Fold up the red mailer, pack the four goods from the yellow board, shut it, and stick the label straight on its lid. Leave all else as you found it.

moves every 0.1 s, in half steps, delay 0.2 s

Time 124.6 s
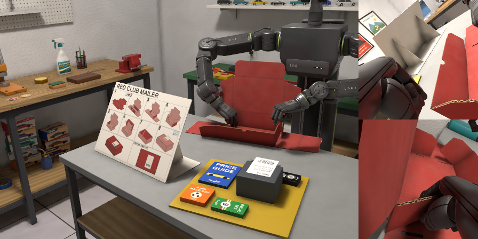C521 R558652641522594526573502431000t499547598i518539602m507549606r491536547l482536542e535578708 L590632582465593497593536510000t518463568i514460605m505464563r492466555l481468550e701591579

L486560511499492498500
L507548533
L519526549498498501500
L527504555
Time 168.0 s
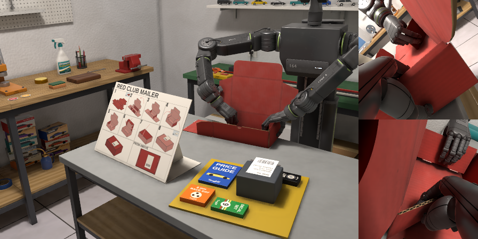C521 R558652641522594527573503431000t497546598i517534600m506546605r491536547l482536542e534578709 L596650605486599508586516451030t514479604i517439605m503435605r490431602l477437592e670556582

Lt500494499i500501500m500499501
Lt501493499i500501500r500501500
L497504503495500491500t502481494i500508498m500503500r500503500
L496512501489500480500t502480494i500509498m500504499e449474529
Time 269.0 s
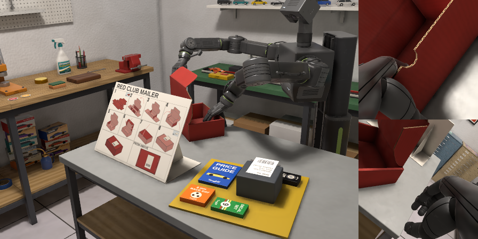C521 R501618715507599486439493421019t513523605i518555605m503555605r490556602l477558592e579583769 L537654642501600500600499504080t513511603i518411604m503426607r490410602l477412586e571576575

L512374468530526497500m500482499
L498394436538526499500
L486430394543522499500m500494499
L481460365542516501500
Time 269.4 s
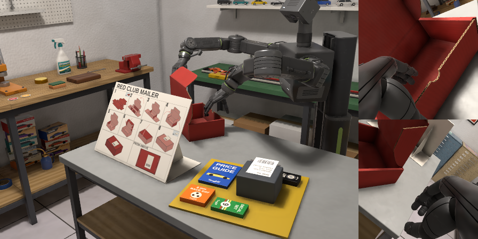C521 R501618716507599486439493421019t513523605i518555605m503555605r490556602l477558592e579582769 L540635641504599509600497493081t513511603i518411604m503416606r490410602l477412586e581567565

L502480349530510502500
L531488350513504505500
L564490355496502504500
L586492362484500505500
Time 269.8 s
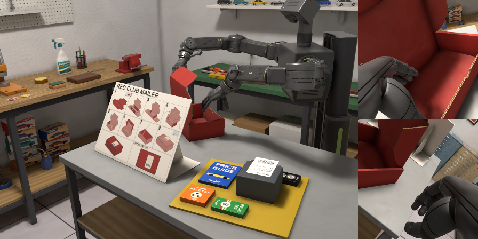C521 R501618715507599486439493421019t513523605i518555605m503555605r490556602l477558592e579582769 L537626622506595532598499482081t513511603i518411604m503410605r490410602l477412586e604576544

L595492364480498504500
L595494364478498504500e647594498
L582494364479500503500
L563498366479504503500
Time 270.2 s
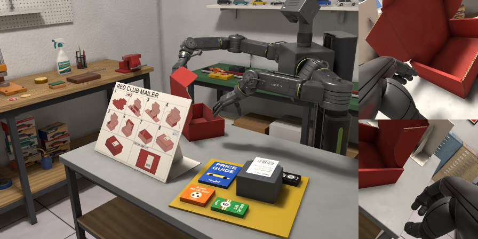C521 R501618715507599486439493421019t513523605i518555605m503555605r490556602l477558592e579582769 L549624597502596528598503482081t513511603i518411604m503410605r490410602l477412586e631590535

L534500367482508500500
L504504368484512501500e523520507
L468504368489518499500e480494495
L437508367493522501500
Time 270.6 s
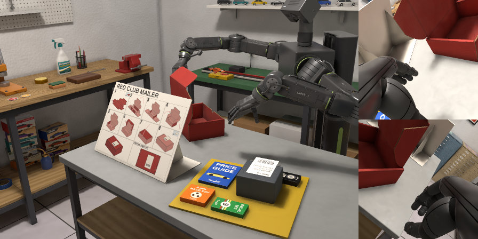C521 R501618715507599486439493421019t513523605i518555605m503555605r490556602l477558592e579581769 L560624574500598518598504481081t513511603i518411604m503410605r490410602l477412586e650603538

L412508368496526500500
L399510371496528500500
L392510372496528500500
L395508380495526502500
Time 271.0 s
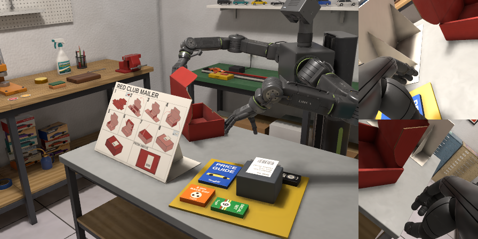C521 R501618715507599486439493421019t513523605i518555605m503555605r490556602l477558592e579582769 L552625552501599515595504469081t513511603i518411604m503410605r490410602l477412586e645600536

L424504415495518502500
L459500457
hold
hold
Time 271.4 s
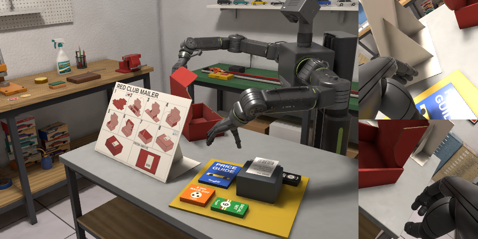C521 R501618715507599486439493421019t513523605i518555605m503555605r490556602l477558592e579582769 L535627531503599514589504455081t513511603i518411604m503410605r490410602l477412586e623585537

hold
hold
hold
hold
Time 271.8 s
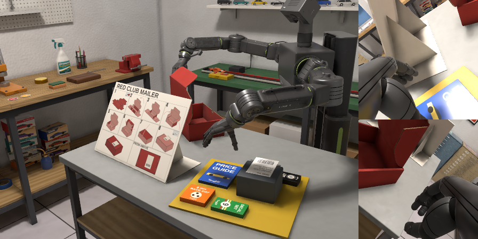C521 R501618715507599486439493421019t513523605i518555605m503555605r490556602l477558592e579582769 L533627530503599513589503454081t513511603i518411604m503410605r490410602l477412586e621584537

L500498504
hold
hold
hold
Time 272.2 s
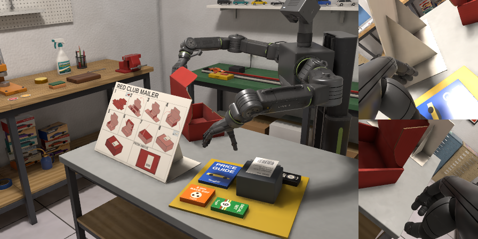C521 R501618715507599486439493421019t513523605i518555605m503555605r490556602l477558592e579582769 L533627530503599512589503454081t513511603i518411604m503410605r490410602l477412586e620584537

L503498504
hold
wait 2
Lt500501500i500497499m500499500
Lt500508497i500490495m500494497r500497498l499499499
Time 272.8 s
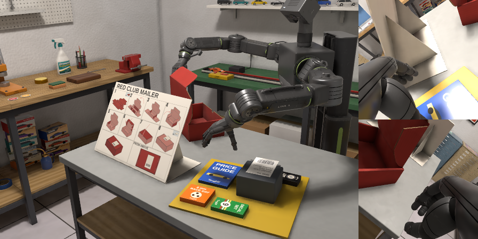C521 R501618715507599486439493421019t513523605i518555605m503555605r490556602l477558592e579582769 L533627530503599512589503454081t513511603i518411604m503410605r490410602l477412586e620584537

Lt500514492i500484490m500487492r500492495l499494496
Lt499516489i500484489m500484489r500484489l499490493
Lt498513489i500486489r500483488l498484486
Li500491492m500491493l499489489
Li500493493r500494495
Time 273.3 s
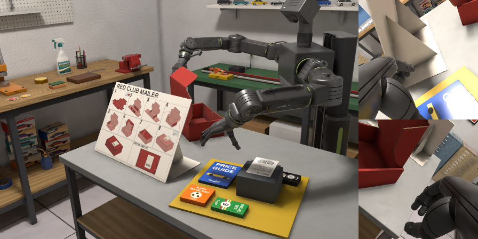C521 R501618715507599486439493421019t513523605i518555605m503555605r490556602l477558592e579582769 L533627530503599512589503454081t512524596i518399598m503399598r490402597l476408583e620584537

Lt502501498i500495494m500497497l499496495
Li500496495
Li500497495
hold
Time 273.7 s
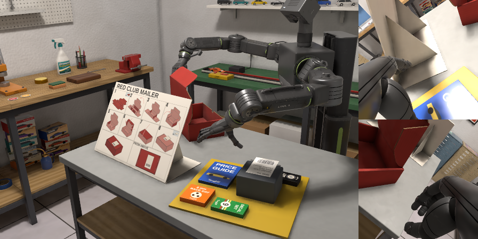C521 R501618715507599486439493421019t513523605i518555605m503555605r490556602l477558592e579582769 L533627530503599512589503454081t511531589i517391593m503390591r490390588l475397572e620584537

hold
Li500501500
L504516502t500498502i500502502r500503502l501502503
L504552502t500493506i500506504m500502501
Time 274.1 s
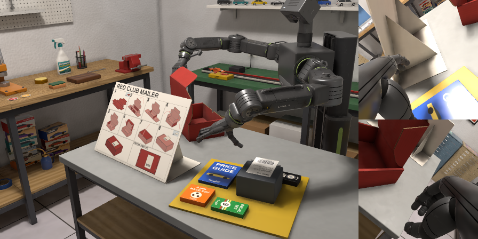C521 R501618715507599486439493421019t513523605i518555605m503555605r490556602l477558592e579582769 L533627530503599512589503454081t513531589i517389589m503389591r490389588l474395570e620584537

L504584502500502500500t500498503i500502501m500501500r500502502
L504598502t500493505i500505503m500503502
L504592502t500503498i500500501m500500501
L504578502t500499500i500501501
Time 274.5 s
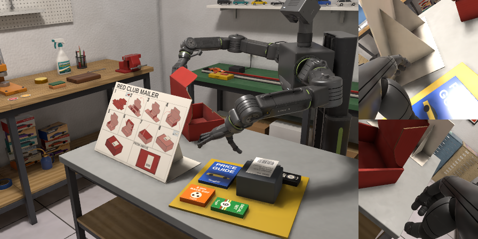C521 R501618715507599486439493421019t513523605i518555605m503555605r490556602l477558592e579582769 L533634530503599512588503453081t513527593i517393591m503391591r490392590l475397572e620586537

L504558502499500502500t500492505i500505503m500503502
L504532502t500502499i500499500m500501501
Li500498499
hold
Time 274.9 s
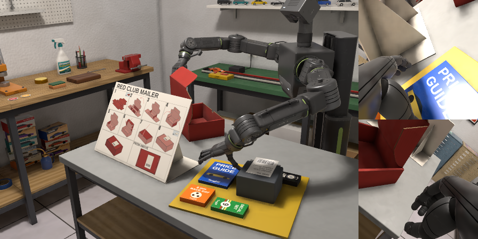C521 R501618715507599486439493421019t513523605i518555605m503555605r490556602l477558592e579582769 L533648530503599512588503453081t513525594i517395593m503391593r490392590l475397572e618588538

hold
hold
hold
hold
hold
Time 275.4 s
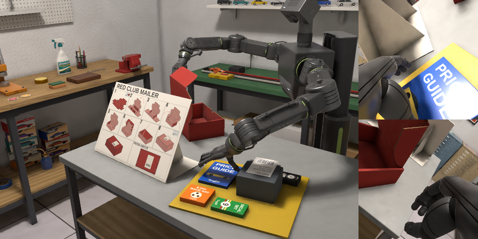C521 R501618715507599486439493421019t513523605i518555605m503555605r490556602l477558592e579582769 L533650530503599512588503453081t513529592i517393592m503392593r490392590l475397572e618589538

hold
L502514501t500495504i500506504m500505504r500505504l501505505
L502528501500502500500t500490507i500511508m500511508r500511508l501509509
Re496500498 L502528501t500489507i500512508m500512508r500512508l501510509e487514503
L502516501t500492505i500512508m500513508r500512508l501510508
Lt500495503i500512506m500512505r500512505l501510507
Lt500497502i500504501m500501500r500501500l500503502
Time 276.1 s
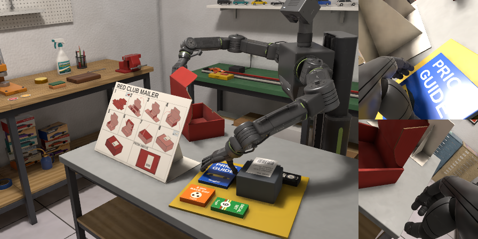C521 R501618715507599486439493421019t513523605i518555605m503555605r490556602l477558592e579582769 L533654530503599512588503452081t513521597i517402599m503401600r490401597l476405580e617590538

Lt500484505i500510502m500503499r500503501
Lt501466508i500517503m500506499
L502494501t502462508i500521505m500510501r500504501
L501482503t501462506i499525506m500515503r500506502l499499499
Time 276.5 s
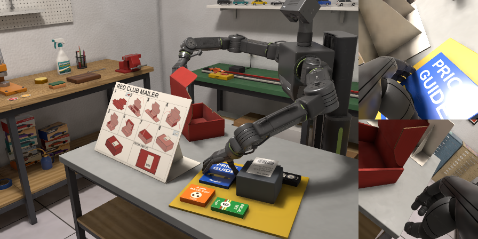C521 R501618715507599486439493421019t513523605i518555605m503555605r490556602l477558592e579582769 L533654530503599513588504452081t513520599i517405601m503405602r490405599l477413586e617590538

L501460503t500457505i499529507m500517504l500502501
L501436503t499457504r501505502
L504414502m501516503
L504406502
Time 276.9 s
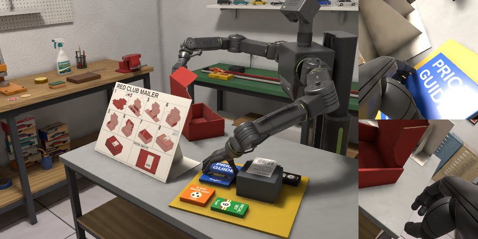C521 R501618715507599486439493421019t513523605i518555605m503555605r490556602l477558592e579582769 L533652530503599512588503452081t515518600i517406602m503406603r489406600l477415587e617590538

L502428501
L502460501t498457504i500528506r500506502
hold
Lt497458503i499522504m502519502r501509502
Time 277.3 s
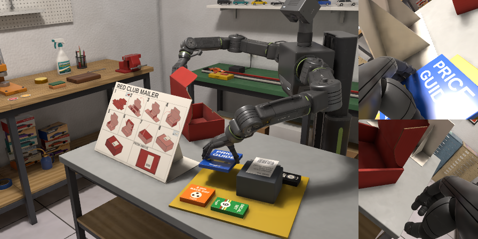C521 R501618715507599486439493421019t513523605i518555605m503555605r490556602l477558592e579582769 L533638530503599512588503452081t514517600i517406602m503406604r490405600l477417588e620588537

Lt502469497i499517498m500517499r500506502l499500500
Lt500524500i500485498m500496500r500505500
Li501482498
hold
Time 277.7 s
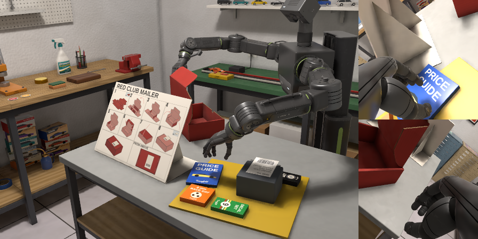C521 R501618715507599486439493421019t513523605i518555605m503555605r490556602l477558592e579582769 L533637530503599512588503452037t512477605i517433608m504422606r490412602l477417588e620588537

L501500503t500513498i501492499m500495500r500499500l499497499
L494504504498496499500t501511497i500491498m500492499r500494500l499493496
L487508503497492501500t501514495i500488495m500488496r500488497l500491494
L481510502497488501500t500516492i500486492m500486493r500485493l500488492
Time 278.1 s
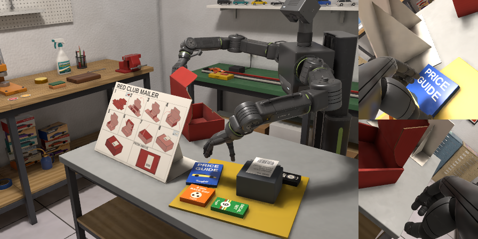C521 R501618715507599486439493421019t513523605i518555605m503555605r490556602l477558592e579582769 L533637530503599512588503452074t512503605i518417606m504417606r490416602l477418589e620588537

L479512503497486501500t501517490i500483489m500486491r500485492l499488490
L479512503498486499500t499513491i500487490m500488492r500491494l498488489
L479512503498486499500t500508494m500491494r500492494
L479512503497486501500
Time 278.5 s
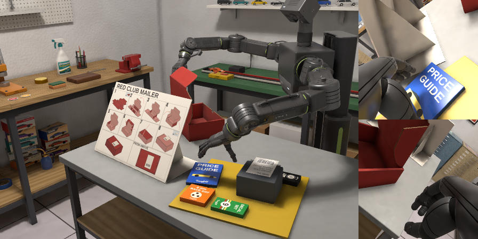C521 R501618715507599486439493421019t513523605i518555605m503555605r490556602l477558592e579582769 L530639530503599511590503457081t513521598i518401599m504401599r490400596l476404580e618588537

L479512503497486501500
L479512503497488501500
L479512503497488501500
L481514502497488501500
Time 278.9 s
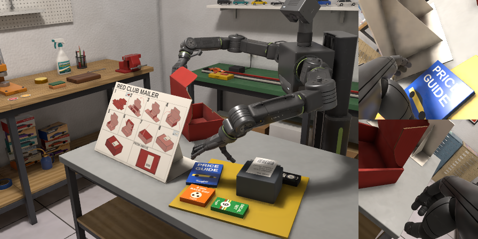C521 R501618715507599486439493421019t513523605i518555605m503555605r490556602l477558592e579582769 L526641530502599510594502465081t513529592i518393592m504392593r490392590l475398573e616588538

L483514503497488501500
L486516502497490501500
L488518501497492501500
Re496502496 L493520501e484498505
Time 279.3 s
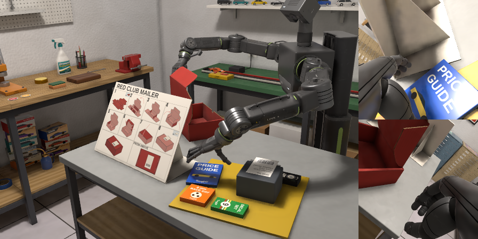C521 R501618715507599486439493421019t513523605i518555605m503555605r490556602l477558592e579582769 L522644530501600509596501471081t513529592i518393592m504392593r490392590l475397573e613588539

L496522503500496500500
L499522502
L501524503
L502526501
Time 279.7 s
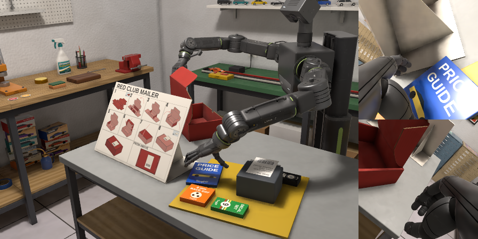C521 R501618715507599486439493421019t513523605i518555605m503555605r490556602l477558592e579582769 L521647530501600509597501475081t513529592i518393592m504392593r490392590l475397573e611588540

L502526501
L502522501
L503518504
L503510504
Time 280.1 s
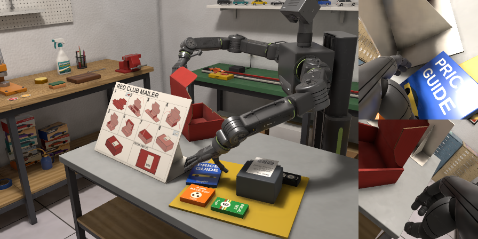C521 R501618715507599486439493421019t513523605i518555605m503555605r490556602l477558592e579582769 L520652530501600509597501475081t513529592i518393592m504392593r490392590l475397573e610589540

hold
L502500501
hold
hold
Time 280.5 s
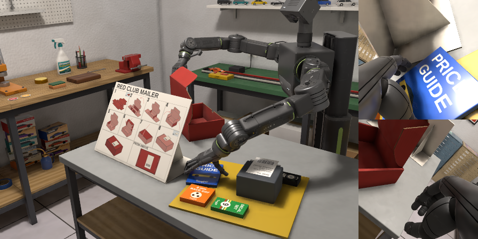C521 R501618715507599486439493421019t513523605i518555605m503555605r490556602l477558592e579582769 L520655530501600509597501475081t513529592i518393592m504392593r490392590l475397573e610590540

hold
Lt500495504i500505504m500505504r500505504l501505506
L501500503t500490507i500511508m500511508r500511508l501511510
Lt500489507i500512508m500512508r500512508l501511510
Lt500491505i500510507m500512508r500512508l501510507
Lt500499501i500497498m500509504r500506503l500507505
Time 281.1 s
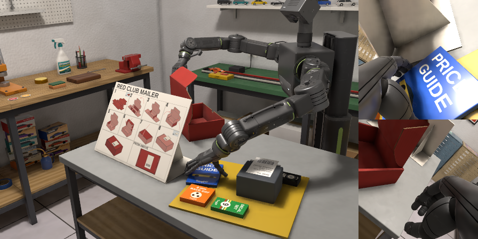C521 R501618715507599486439493421019t513523605i518555605m503555605r490556602l477558592e579582769 L520655530501600509597501475081t513525595i518398596m504397597r490397594l476403579e609590540

Lt500498500i500505501m500501499r500501500l500499499
L504502500t500488504i500511503m500501498r500503501
Lt500479507i500514504m500503499r500502501
Lm500505501r500502501l499498498
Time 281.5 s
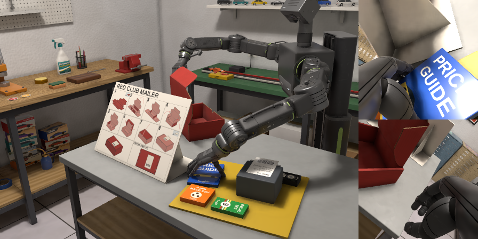C521 R501618715507599486439493421019t513523605i518555605m503555605r490556602l477558592e579582769 L520655530501600509597502475081t513522597i518401600m503405602r490404599l477413586e609590540

Lt499477506i499515505m500509503r500504501l499501501
Lt499477506i499516506m500510504
Li499517506m500510503
Lr501503501
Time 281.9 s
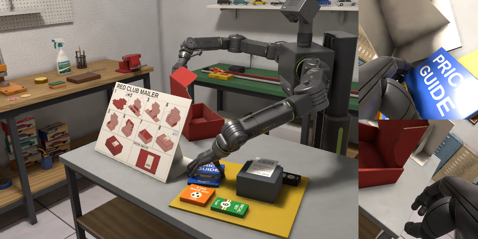C521 R501618715507599486439493421019t513523605i518555605m503555605r490556602l477558592e579582769 L520655530501600509597501475081t514518599i518404600m504404601r490404599l477412586e609590540

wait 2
L502496501
L502492501
L504486502
L505476503
L517460502
L528442503
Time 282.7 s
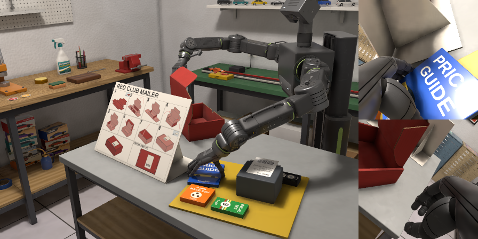C521 R501618715507599486439493421019t513523605i518555605m503555605r490556602l477558592e579582769 L520654530501600509597501475081t513518599i518404601m503405602r490404599l476413586e610590540

L547426504
L556420504t498478505i500518505r500502501
L547438504
hold
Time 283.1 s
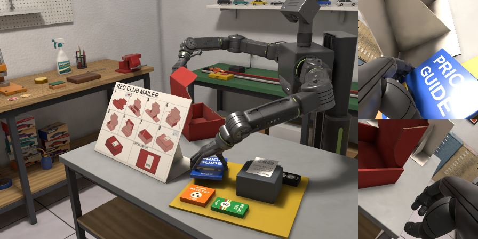C521 R501618715507599486439493421019t513523605i518555605m503555605r490556602l477558592e579582769 L524646530501600509597501475081t514518599i518404601m503405602r490404599l476413586e616588538

L510486503
hold
hold
hold
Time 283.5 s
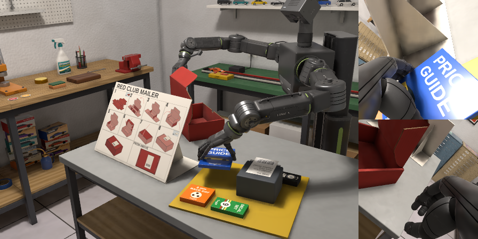C521 R501618715507599486439493421019t513523605i518555605m503555605r490556602l477558592e579582769 L530639531501600509597501475081t513518600i518404601m503405602r490404599l476413586e623588536

L507450508
L516410517500498500500
L541404543500494500500
L571432572500488500500t497478505m501509502r500503501
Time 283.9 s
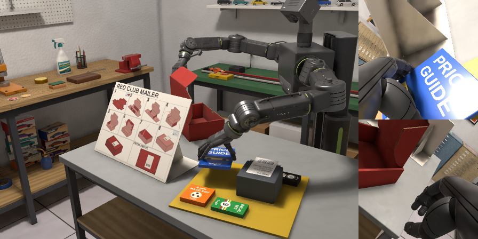C521 R501618715507599486439493421019t513523605i518555605m503555605r490556602l477558592e579582769 L530638531501600509597501475081t513518600i518404601m503405602r490404599l476413586e623588536

L596464598500484500500e599544499
L608478610500482500500e604556503
L610486619503482499500e594552509
L605490620503482499500e580546514
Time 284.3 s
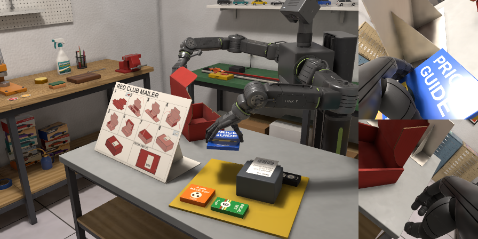C521 R501618715507599486439493421019t513523605i518555605m503555605r490556602l477558592e579582769 L539625540500600508598501481081t512518600i518404601m504405602r490404599l476413586e635591535

L589492621505484498500
L568494622506488496500
L536496624511494496500t499479505i499519506
L508498627513498496500
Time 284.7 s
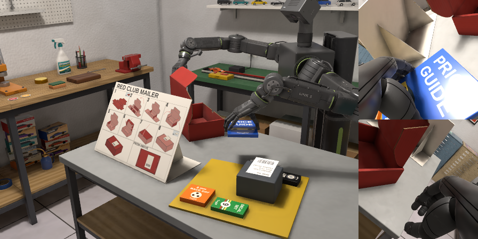C521 R501618715507599486439493421019t513523605i518555605m503555605r490556602l477558592e579582769 L556623559499600509600502492081t512518600i518404601m504404602r490404599l476413586e650599537

L473502630518502496500
L447504632518506496500
L428506634520510496500
L419504634521510497500
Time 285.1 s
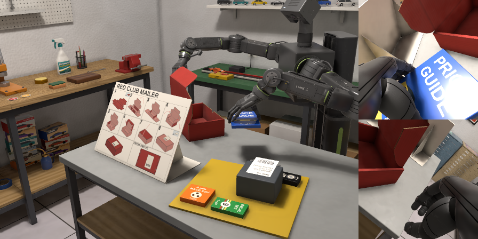C521 R501618715507599486439493421019t513523605i518555605m503555605r490556602l477558592e579582769 L559623580500599515600500495081t512518600i518404601m504405602r490404599l476413586e646596536

L416506635521510497500t500479505i499520505e350432523
L416508635519506498500
L413508633513498500500
L413512633504486500500
